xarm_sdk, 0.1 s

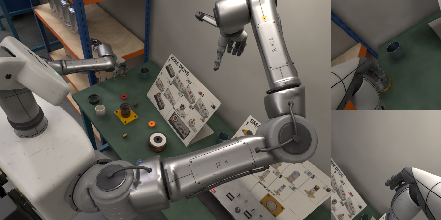R 646 -171 567, 0 0 -100, 100 0 0, 104, tips 9 -10 133, 25 112 135, 7 113 135, -11 113 131. L 711 442 67, -9 3 -100, -99 -12 8, 58, tips 12 -9 134, 24 -90 135, 6 -77 136, -11 -44 71. Base. Camera -27 -405 1048, 55 36 -75, 63 -77 9
right.set_servo_cartesian([645.7, -171.4, 566.6, -180.0, -0.1, 90.0])
right.set_gripper_position(850)
right.move_thumb(8.8, -10.0, 133.1)
right.move_index(24.9, 112.3, 134.9)
right.move_middle(6.5, 112.7, 135.3)
right.move_ring(-11.4, 113.1, 131.3)
left.set_servo_cartesian([711.1, 441.8, 66.6, 175.3, 2.2, -83.3])
left.set_gripper_position(475)
left.move_thumb(11.8, -9.1, 133.7)
left.move_index(24.4, -89.6, 135.3)
left.move_middle(6.4, -76.9, 136.1)
left.move_ring(-10.6, -43.5, 71.0)
base.move(0.0, 0.0, 0.0)

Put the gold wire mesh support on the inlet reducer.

right.set_servo_cartesian([645.5, -171.4, 566.7, -180.0, -0.1, 90.0])
left.set_servo_cartesian([682.9, 406.4, 93.2, 175.1, 2.0, -83.3])
left.move_thumb(12.1, -9.0, 133.7)
left.move_index(25.3, -92.6, 135.4)
left.move_middle(5.9, -73.3, 135.2)
left.move_ring(-10.6, -43.5, 71.1)
